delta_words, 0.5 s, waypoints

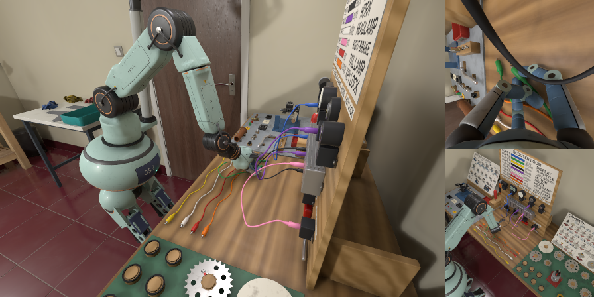R 127 473 692, 63 69 36, -60 73 -33, 18, tips 0 28 102, 12 0 143, -11 0 143. Base. Camera 1305, -2 48 88, 100 4 0

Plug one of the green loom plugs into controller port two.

R left 38 up 34 away 9 tipnear 1 close 15t500500500i482498490m518498490
